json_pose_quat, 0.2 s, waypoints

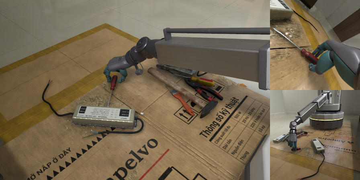R 906 -38 26, 20 0 -98, 77 61 16, 34, tips 15 23 122, 23 73 123, 6 72 123, -9 31 79, -18 32 71. Camera 325 434 655, 51 -53 -68, -72 -69 0
{"arm": {"position": [0.906, -0.038, 0.026], "rotation": [0.091, 0.438, 0.894, 0.043], "gripper": 0.034, "thumb": [0.015, 0.023, 0.122], "index": [0.023, 0.073, 0.123], "middle": [0.006, 0.072, 0.123], "ring": [-0.009, 0.031, 0.079], "little": [-0.018, 0.032, 0.071]}}

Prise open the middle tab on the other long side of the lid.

{"arm": {"rotation": [0.091, 0.438, 0.893, 0.043], "gripper": 0.026, "thumb": [0.015, 0.026, 0.122], "index": [0.023, 0.069, 0.123], "middle": [0.006, 0.067, 0.123], "ring": [-0.009, 0.031, 0.078], "little": [-0.018, 0.033, 0.071]}}
